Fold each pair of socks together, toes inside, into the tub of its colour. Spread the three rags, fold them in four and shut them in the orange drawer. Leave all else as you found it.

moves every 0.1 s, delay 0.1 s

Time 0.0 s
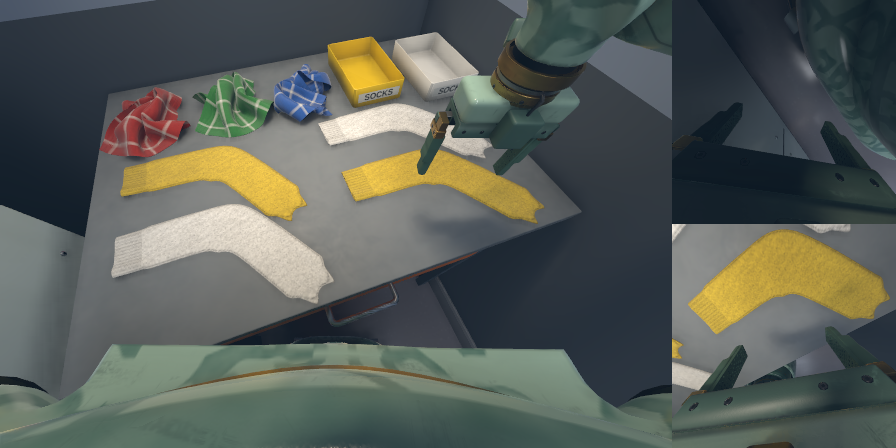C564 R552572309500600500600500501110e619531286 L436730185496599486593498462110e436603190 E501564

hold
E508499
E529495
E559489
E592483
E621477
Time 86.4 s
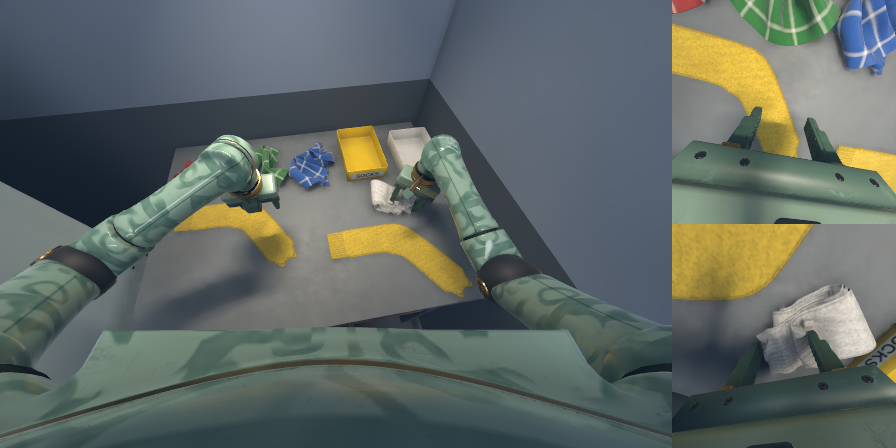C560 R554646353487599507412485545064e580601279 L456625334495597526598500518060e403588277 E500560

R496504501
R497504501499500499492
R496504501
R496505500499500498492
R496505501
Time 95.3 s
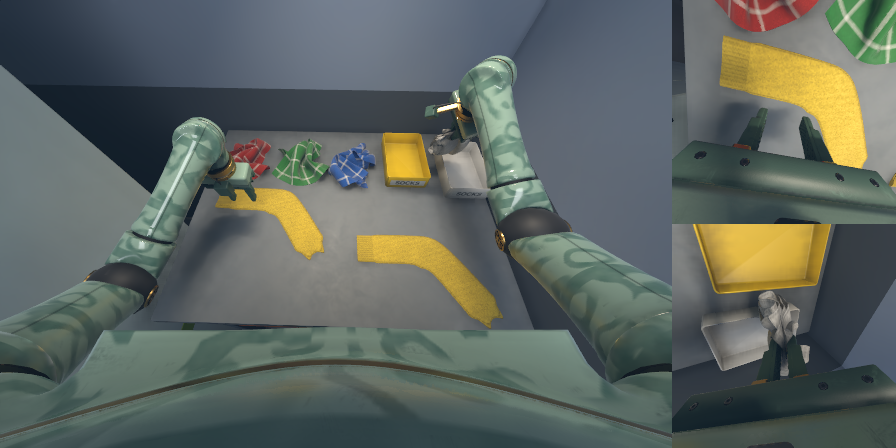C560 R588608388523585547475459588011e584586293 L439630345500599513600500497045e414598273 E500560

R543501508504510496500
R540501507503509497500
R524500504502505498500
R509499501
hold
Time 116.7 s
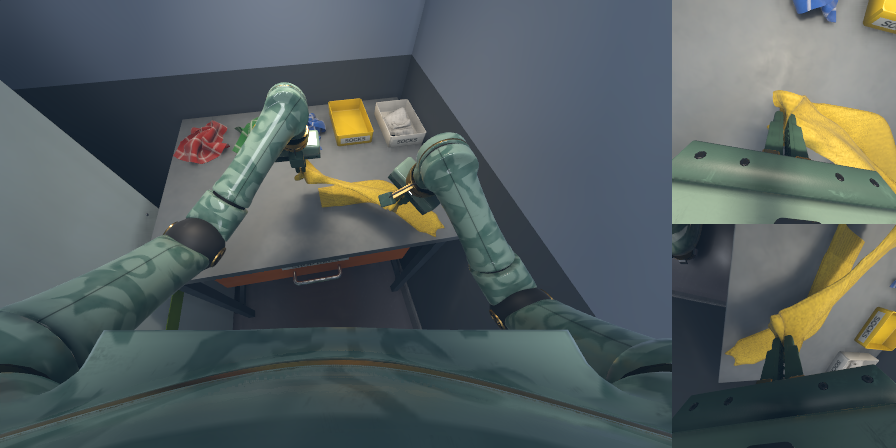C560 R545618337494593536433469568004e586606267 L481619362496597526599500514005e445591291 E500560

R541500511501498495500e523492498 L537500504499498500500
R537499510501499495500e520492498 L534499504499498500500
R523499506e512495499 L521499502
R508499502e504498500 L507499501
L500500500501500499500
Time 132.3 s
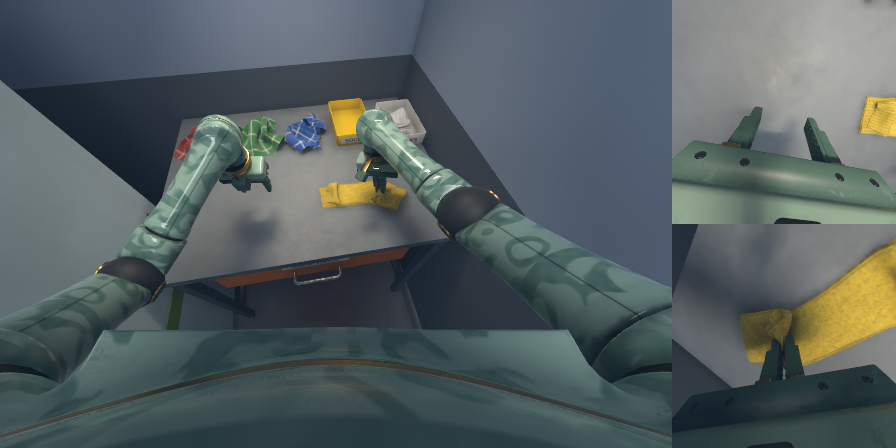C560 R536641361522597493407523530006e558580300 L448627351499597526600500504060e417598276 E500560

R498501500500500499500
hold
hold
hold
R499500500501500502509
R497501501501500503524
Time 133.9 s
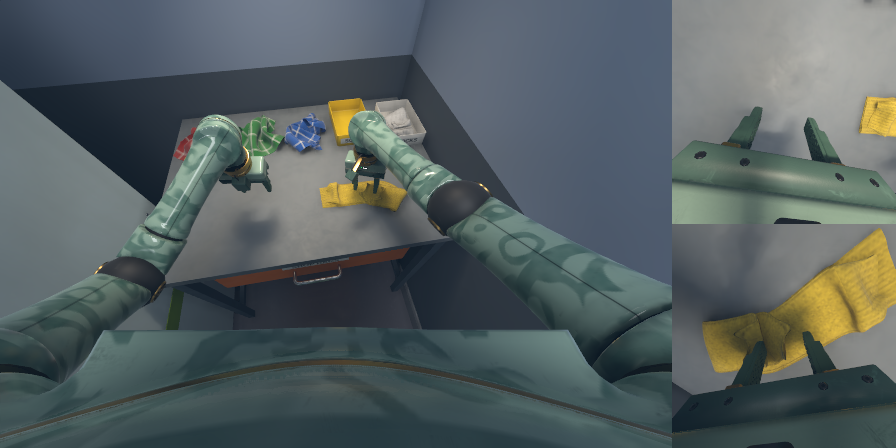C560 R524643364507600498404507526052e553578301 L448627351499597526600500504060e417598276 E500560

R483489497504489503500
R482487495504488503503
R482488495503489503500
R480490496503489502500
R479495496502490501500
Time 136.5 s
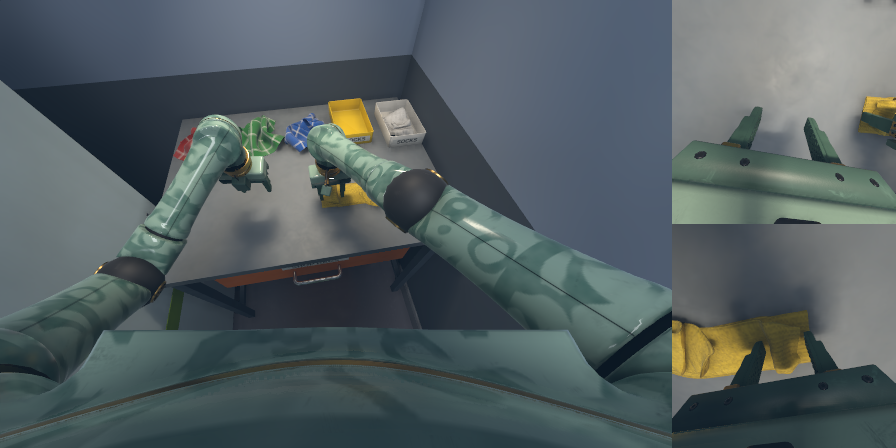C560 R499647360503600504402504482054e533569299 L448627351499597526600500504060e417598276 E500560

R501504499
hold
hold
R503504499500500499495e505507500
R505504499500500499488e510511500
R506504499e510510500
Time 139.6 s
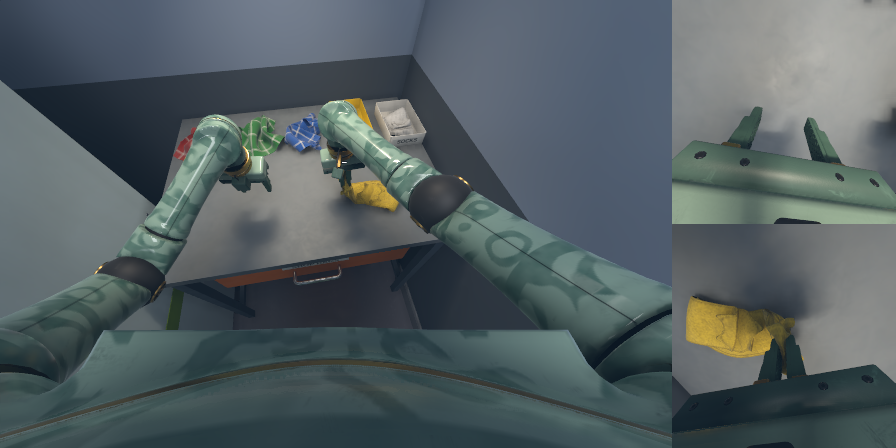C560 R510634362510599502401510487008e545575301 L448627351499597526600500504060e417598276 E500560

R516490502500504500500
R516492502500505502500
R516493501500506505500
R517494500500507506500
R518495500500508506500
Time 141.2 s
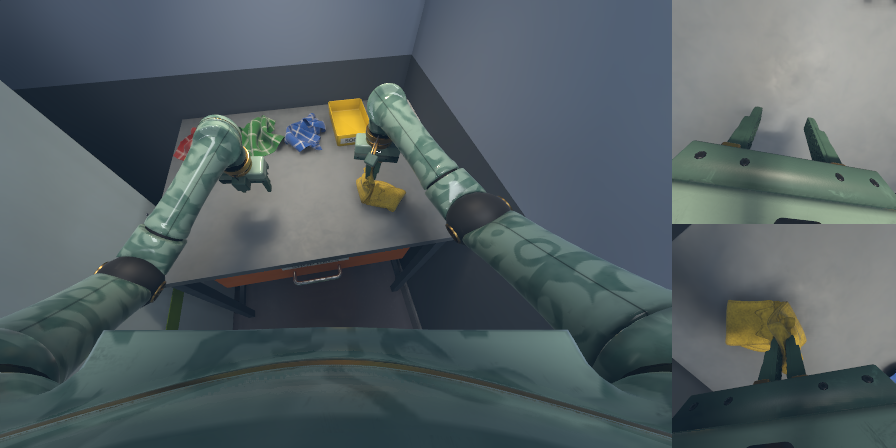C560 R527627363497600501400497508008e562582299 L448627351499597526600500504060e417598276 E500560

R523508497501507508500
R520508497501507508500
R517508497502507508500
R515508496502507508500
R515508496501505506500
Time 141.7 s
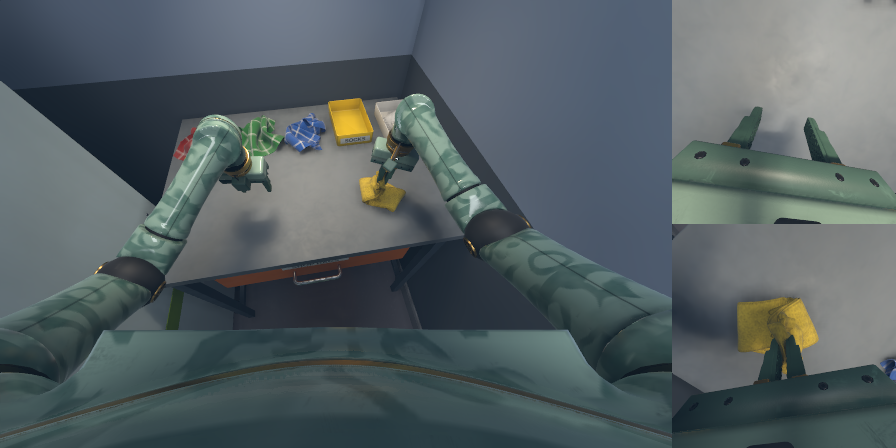C560 R537631362484599504403483519008e573589293 L448627351499597526600500504060e417598276 E500560

R514509497501503504500
R512509497501503503500
R511510496501503503500
R510509496501502504500
R510510496501502504500
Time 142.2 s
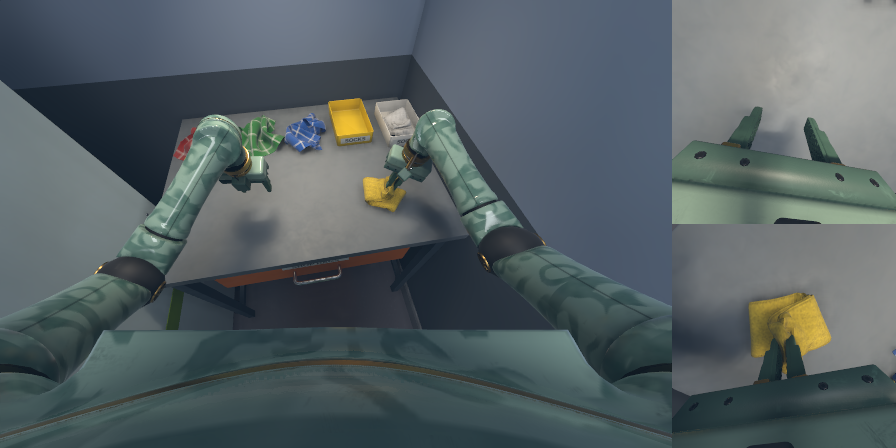C560 R543636361476597507407475526008e579593288 L448627351499597526600500504060e417598276 E500560

R508510497501502503500
R506510497501502503500
R504506498501502502500
hold
hold
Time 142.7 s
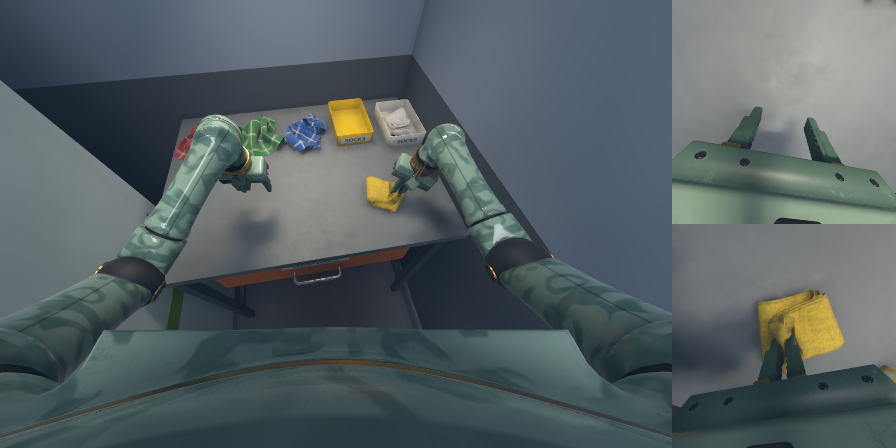C560 R547641359471595509409469529008e583596284 L448627351499597526600500504060e417598276 E500560

hold
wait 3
R501499499499501496505
R502499499497502493511
R503498499497503491500
R504498498497504491509
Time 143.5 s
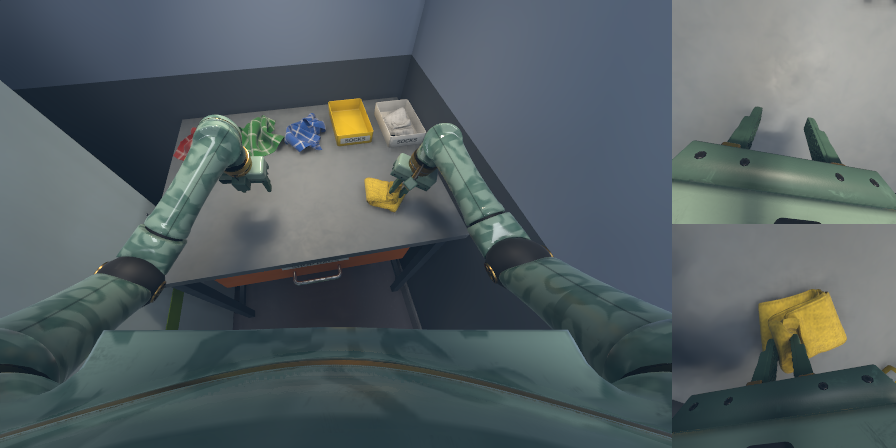C560 R548641359475597508408474530019e582595285 L448627351499597526600500504060e417598276 E500560

R504498498497504491500
R504498498497503492515
R503499497497503494500
R504499497498504496516
R505498497499504498500
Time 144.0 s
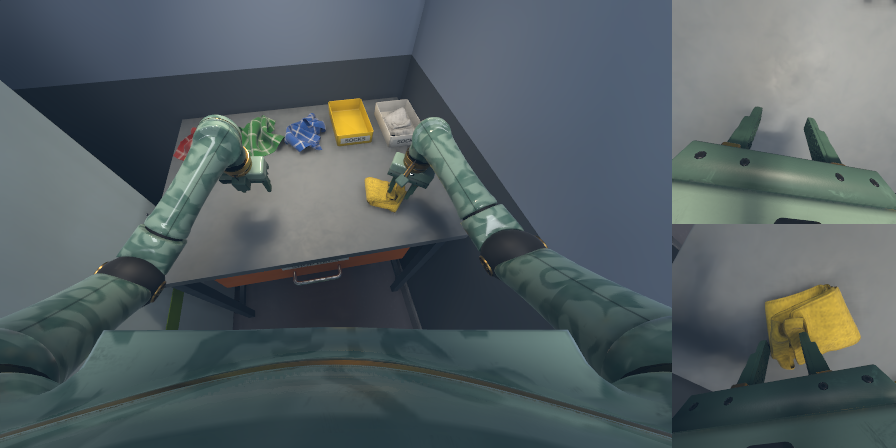C560 R550640358490599504408489537043e580593288 L448627351499597526600500504060e417598276 E500560

R506498496500504499515
R507499495500504499500
R507499495499504498500
hold
R501500498
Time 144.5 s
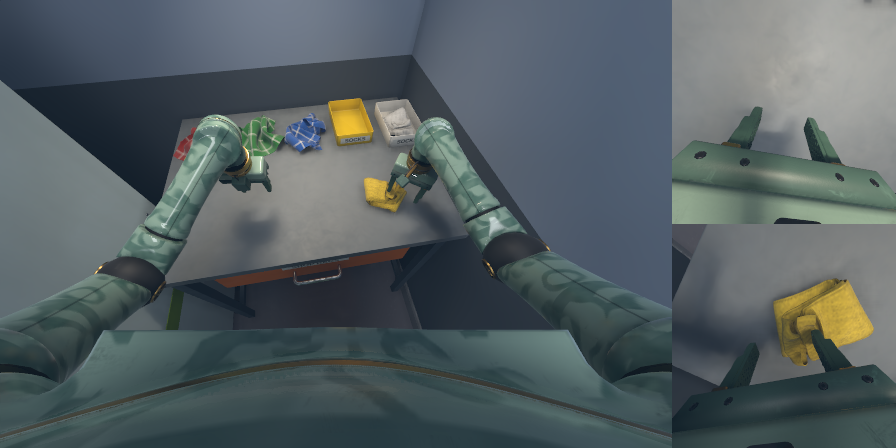C560 R553640356494600503411493544074e581594286 L448627351499597526600500504060e417598276 E500560

hold
hold
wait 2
R494499503501501502500
R488499505502502504500
R487500505503502504500
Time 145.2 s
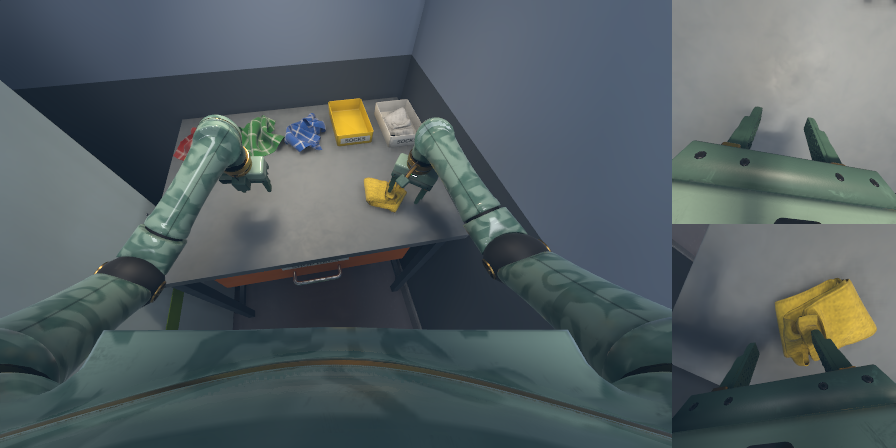C560 R552640356493600503411492545074e581594286 L448627351499597526600500504060e417598276 E500560

R490500503503502504500
R494501502
R498502501
R500504500
R500506499
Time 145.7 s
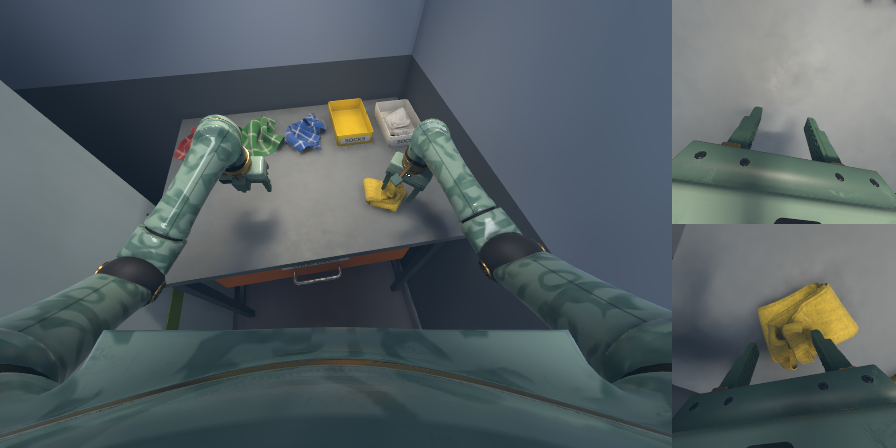C560 R548640358488599507413486547074e580595286 L448627351499597526600500504060e417598276 E500560

R500508499
R500509499
R500510500
R501511500
R501507500
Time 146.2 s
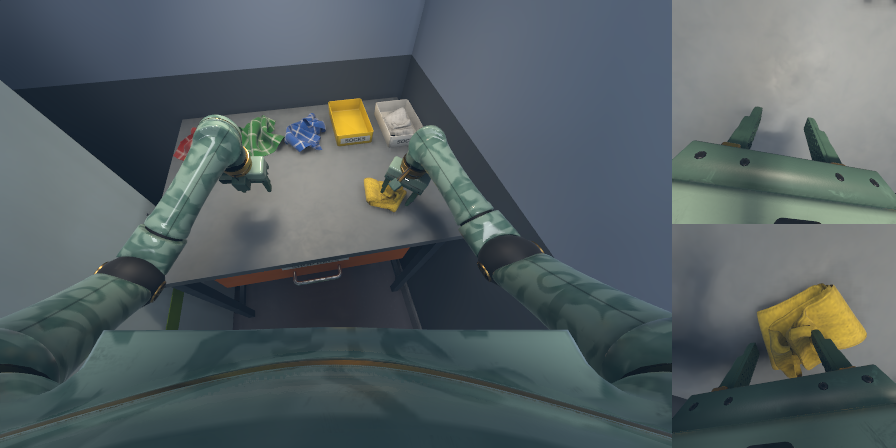C560 R548645358488599507413486547074e579595286 L448627351499597526600500504060e417598276 E500560

R501504499
hold
hold
hold
R499502500499500499493
R498501501499500499486
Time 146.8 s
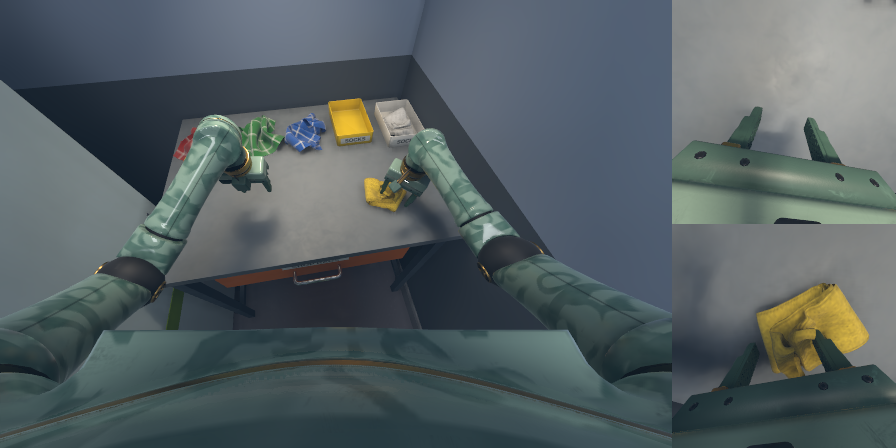C560 R548646359487599508413485547074e579596286 L448627351499597526600500504060e417598276 E500560

R497502501
R497502501499501499490
R497502501
R497503501499500499495
R496503501
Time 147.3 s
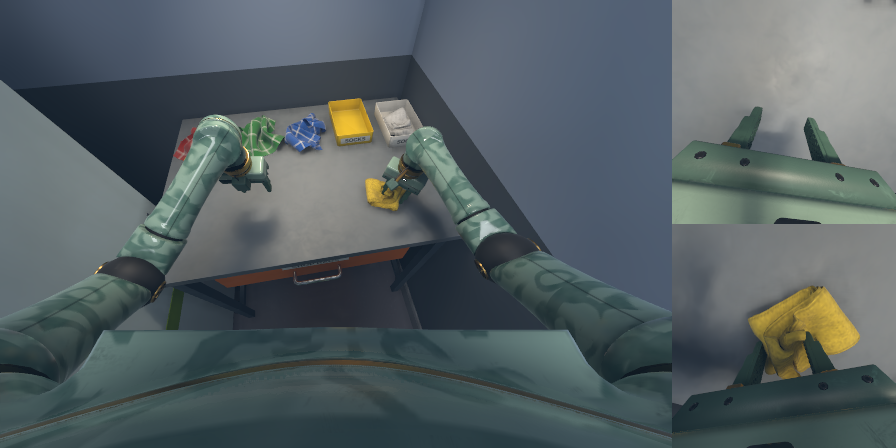C560 R546646359487599507413485548050e578595287 L448627351499597526600500504060e417598276 E500560

R497503501500500499492
R496503501
R497504501499500499493
R496504501499500499500
R497504501499500499492
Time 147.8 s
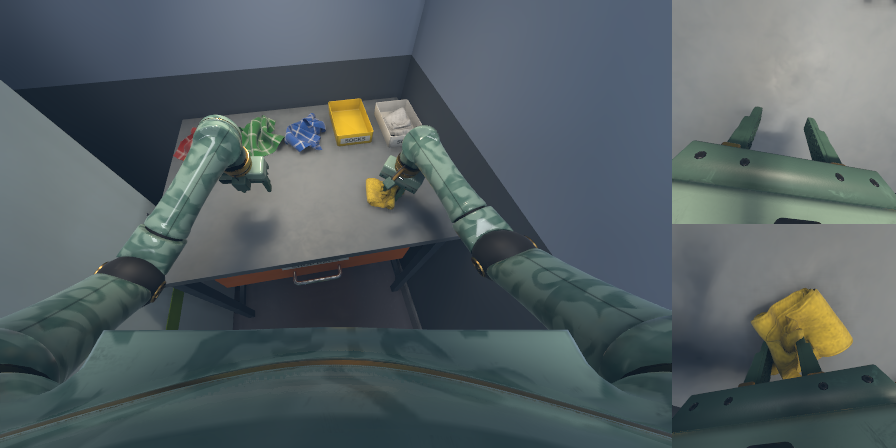C560 R544645361487599507413485547031e576594288 L448627351499597526600500504060e417598276 E500560

R496504501
R497504501500500499490
R496504501500500499490
R496505500499500499492
R497505500499500499492
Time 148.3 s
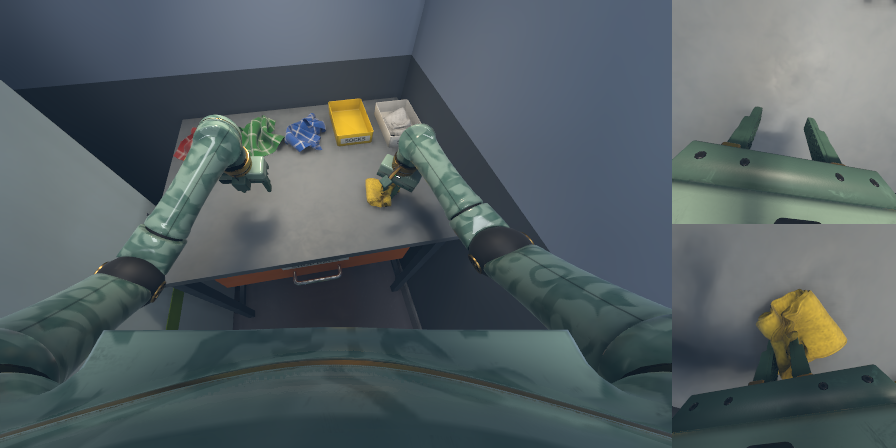C560 R543645362487599508413485547016e575593289 L448627351499597526600500504060e417598276 E500560

R499504499499500500494
R500505499500500500494
R500505499500500500494
hold
hold
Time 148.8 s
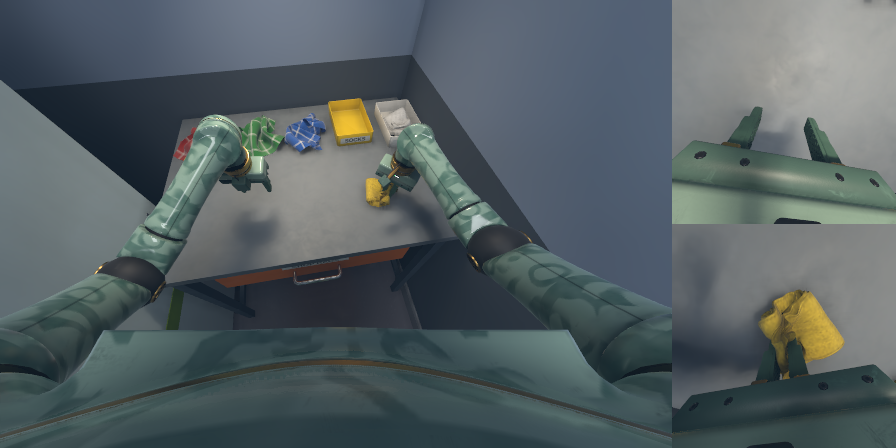C560 R542645362487599508413485547012e574593290 L448627351499597526600500504060e417598276 E500560

hold
hold
R498498499499501500500
R496492500500502500500
R495486501500502501500
R496482501501502502500
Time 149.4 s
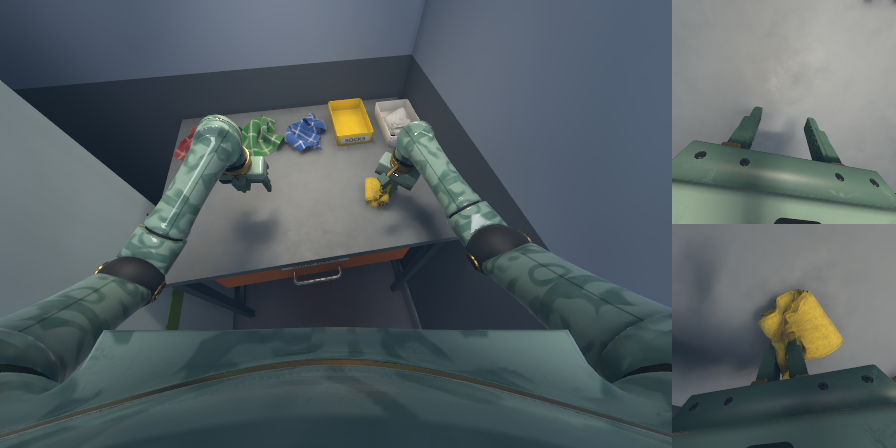C560 R541643362487599508414485548011e574593289 L448627351499597526600500504060e417598276 E500560

R498481502
R499481503501502502500
R500478506503507504500
R501476507505511506500
R502474508506513507500
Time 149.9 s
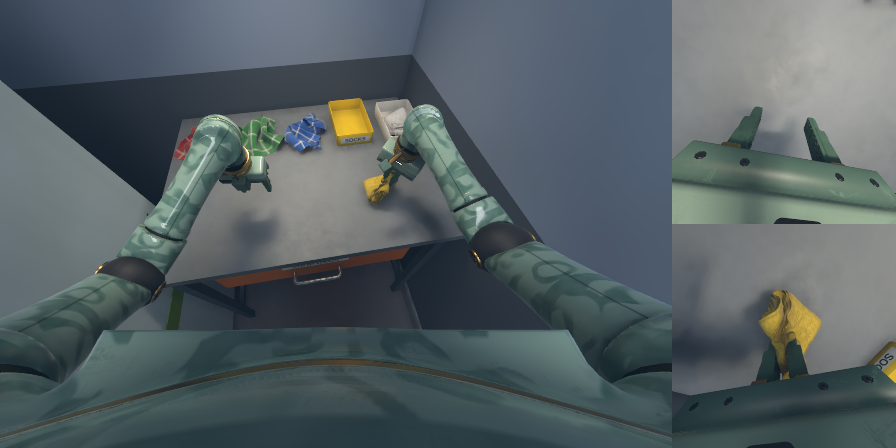C560 R540632364483598512418479554011e575592290 L448627351499597526600500504060e417598276 E500560

R503473510506514507500
R504476511506514508500
R504480511506514507500e502503497
R504484511506514504500e498503497
R504488511506514500500
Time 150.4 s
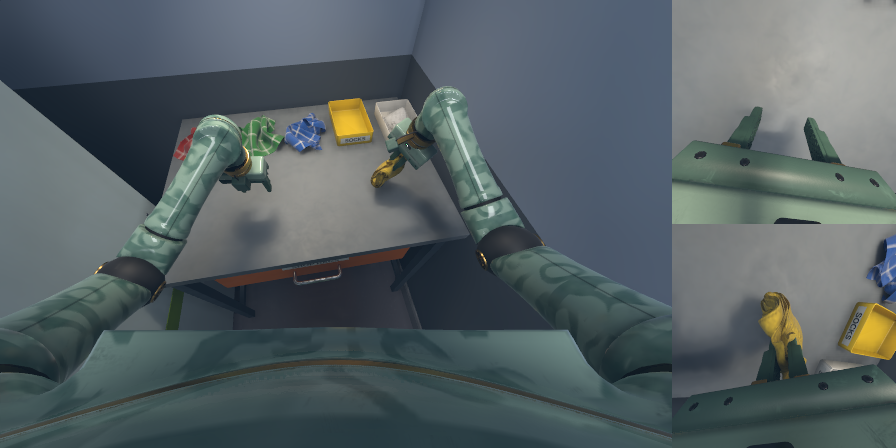C560 R542620369476593527437463569011e578593289 L448627351499597526600500504060e417598276 E500560

R504489510506514498500
R504490510505514497500
R504491510505514497500
R504492510505515498500
R504492510506515498500
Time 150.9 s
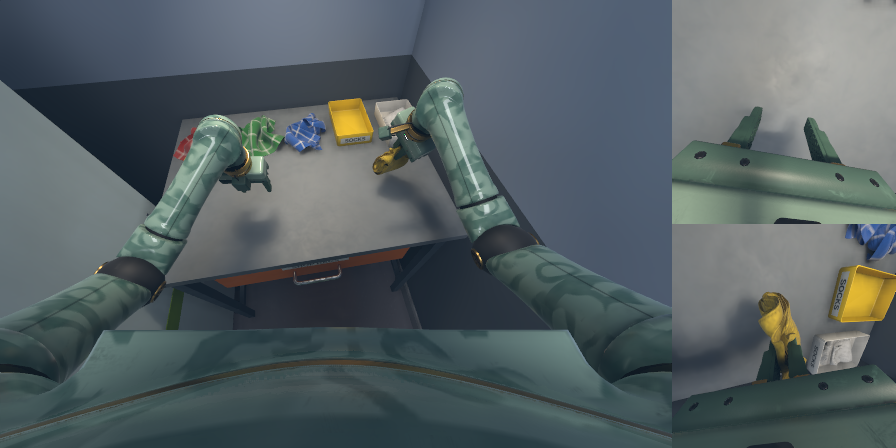C560 R544615375488591541455458579011e576593289 L448627351499597526600500504060e417598276 E500560

R505492511506515498500
R505493511505514498500
R504494510505514497500
R503496510505515497500
R503497509505514498500
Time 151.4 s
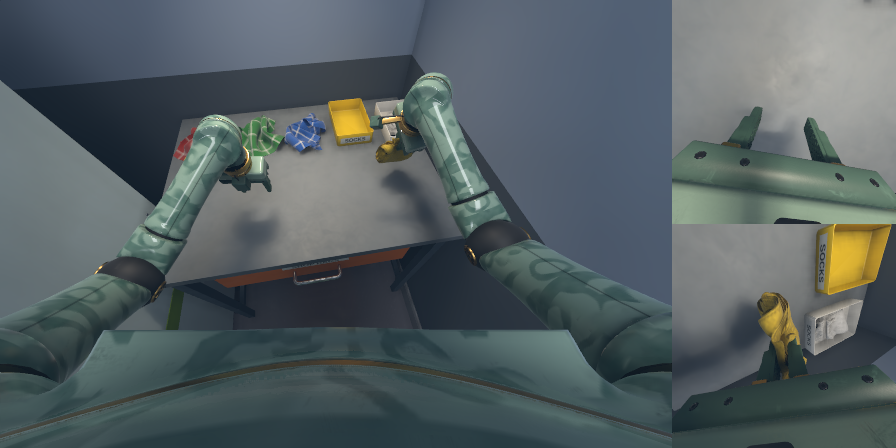C560 R546612381504586550475452584011e573591291 L448627351499597526600500504060e417598276 E500560

R502498506504509499500
hold
hold
hold
hold
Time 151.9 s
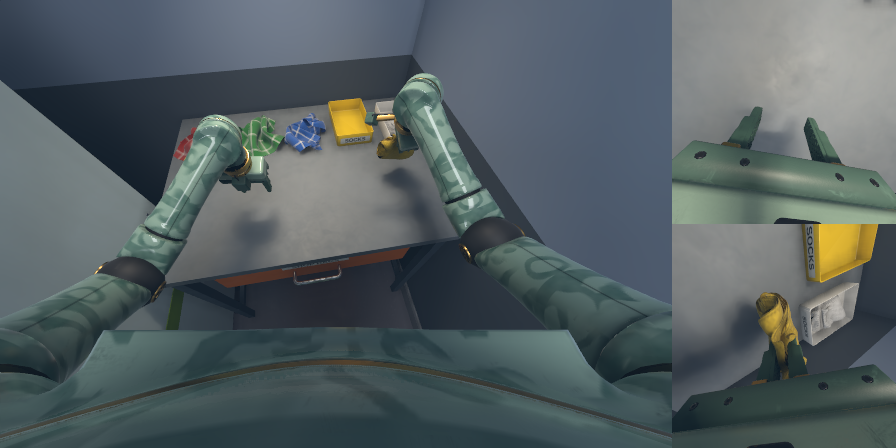C560 R547611383510584553483449584011e571591292 L448627351499597526600500504060e417598276 E500560

hold
hold
hold
hold
hold
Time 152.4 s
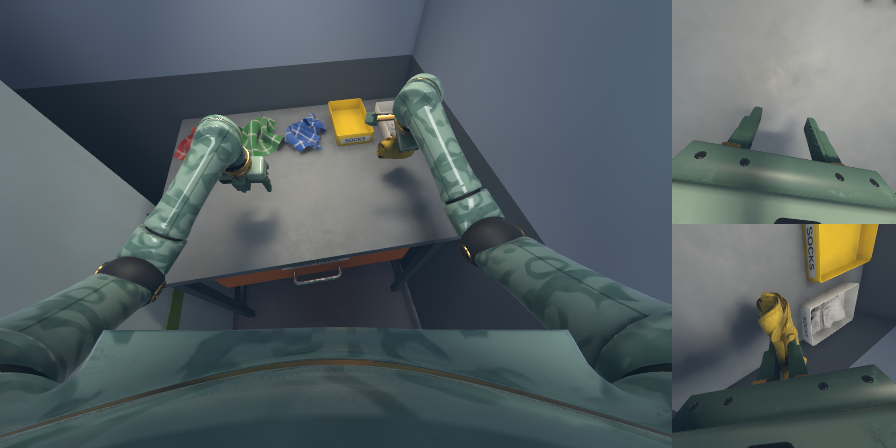C560 R547611383510584553483449584011e571591292 L448627351499597526600500504060e417598276 E500560

hold
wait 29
B501500501
B503500502
B504500503
B506501504
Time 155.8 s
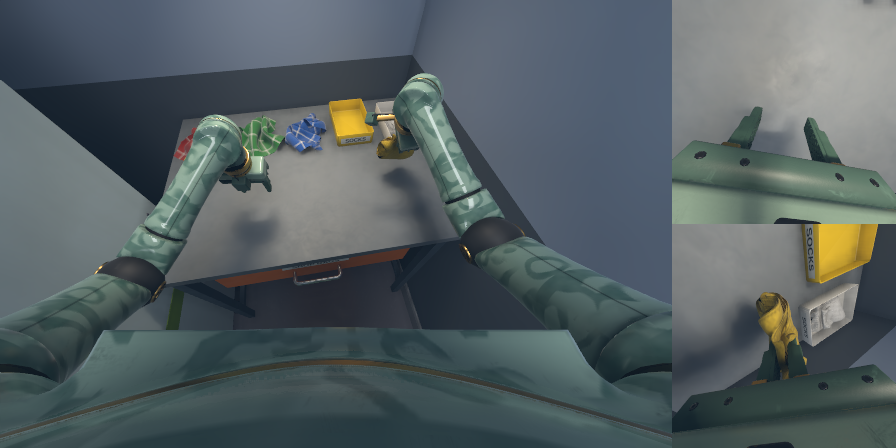C560 R547611383510584553483449584011e571591292 L448627351499597526600500504060e417598276 E500560

B507501505
B509500506
B509500506
B510501507
B510501507
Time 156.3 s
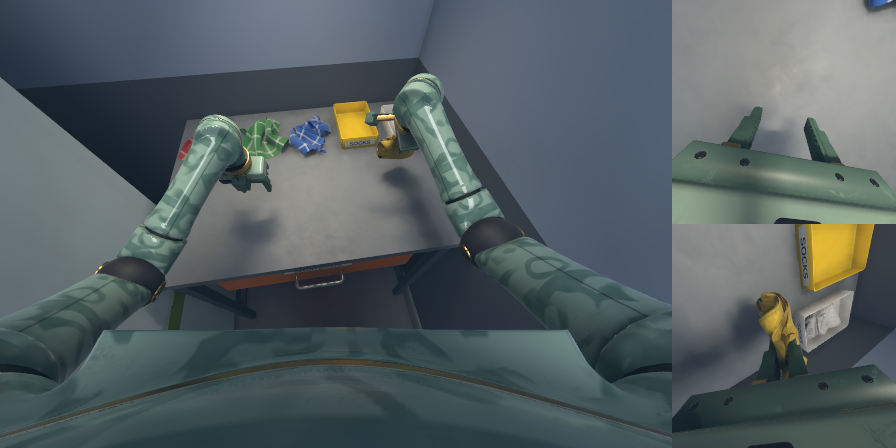C560 R547611383510584553483449584011e571591292 L448627351499597526600500504060e417598276 E500560

B511501507
B510501507
B510500507
B509500506
B508501506
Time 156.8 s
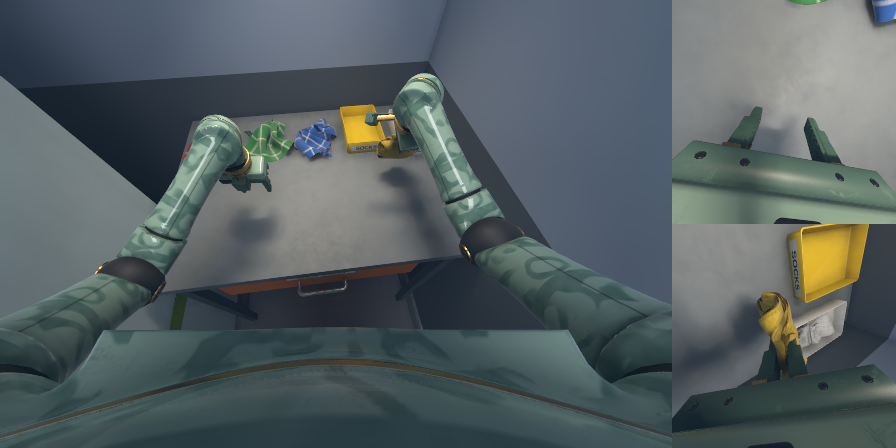C560 R547611383510584553483449584011e571591292 L448628351499597526600500504060e417598276 E500560

B507501505
B506500504
hold
B502500501
B502500501
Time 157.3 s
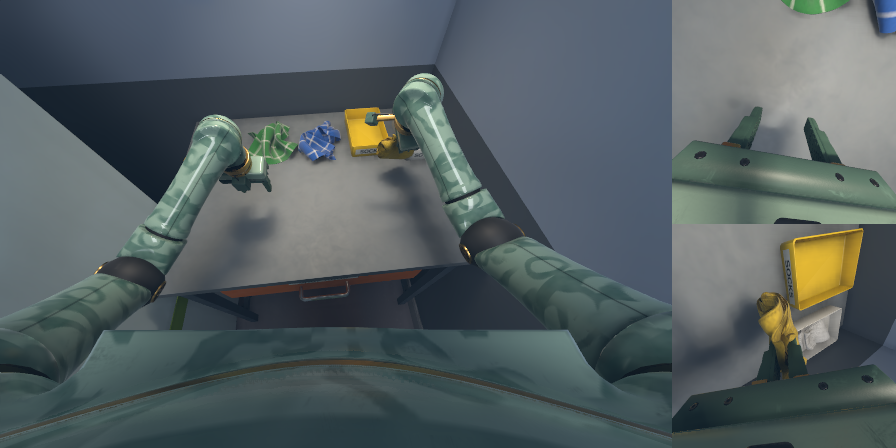C560 R547612383510584553483449584011e571591292 L448628351499597526600500504060e417598276 E500560

B504500503
B507501506
B512501509
B517501511
B520501513
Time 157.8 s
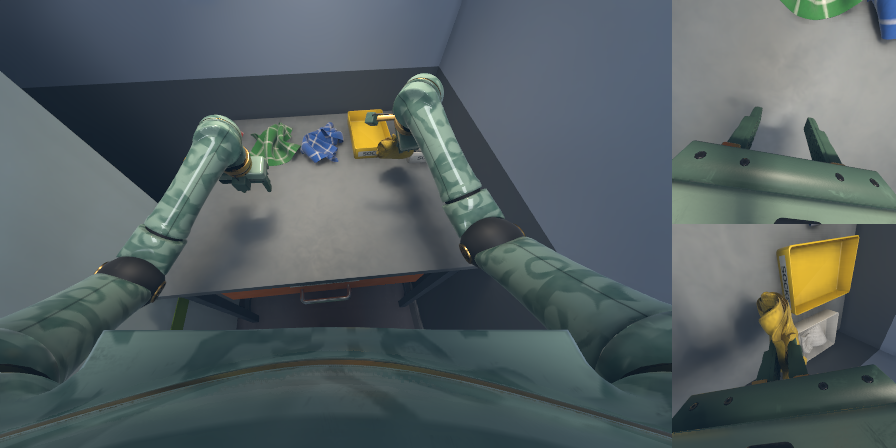C560 R547611383510584553483449584011e571591292 L448627351499597526600500504060e417598276 E500560

B522502515
B524502517
B525502517
B524502517
B523502516
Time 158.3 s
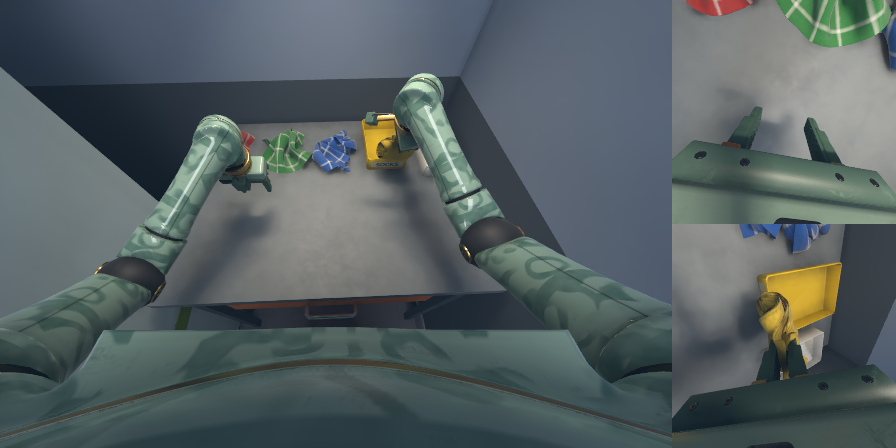C560 R547611383510584553483449584011e571591292 L448627351499597526600500504060e417598276 E500560

B522502515
B520501514
B517501512
B513501509
B508501506
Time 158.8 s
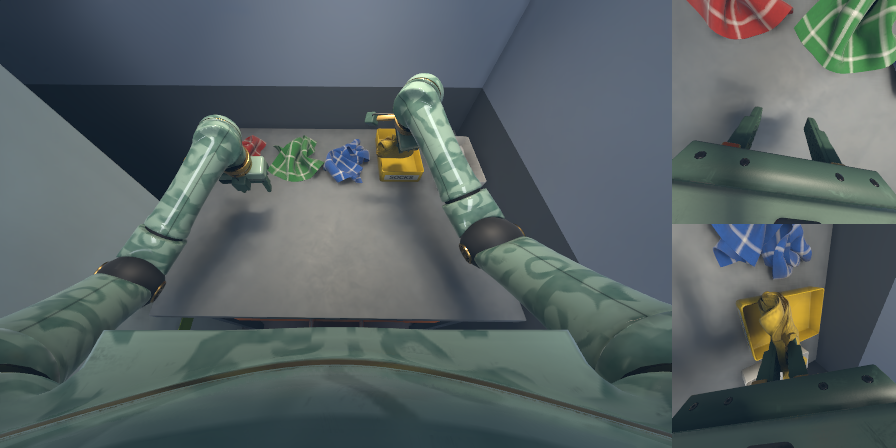C560 R547612383510584553483449585011e571591292 L448628351499597526600500504060e417598275 E500560

B504500503
hold
hold
hold
hold
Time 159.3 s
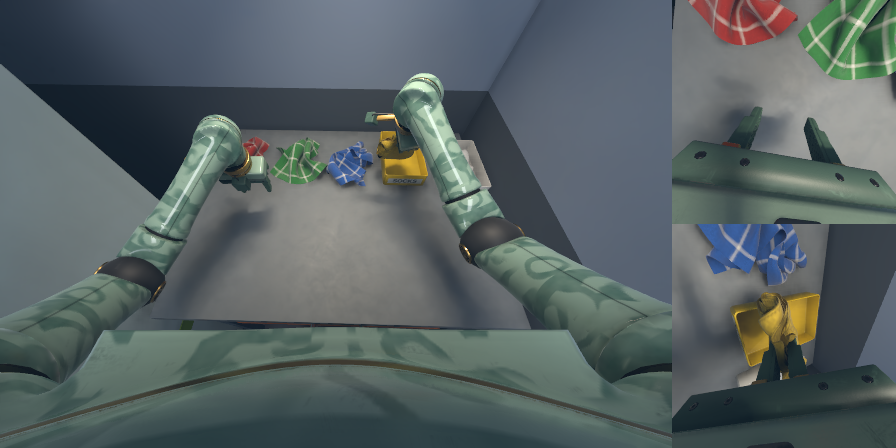C560 R547611383510584553483449584011e570591292 L448627351499597526600500504060e417598276 E500560

hold
R510502514500503498500
R519505530499506496500
R524505537499508496500
R522504534500508496500
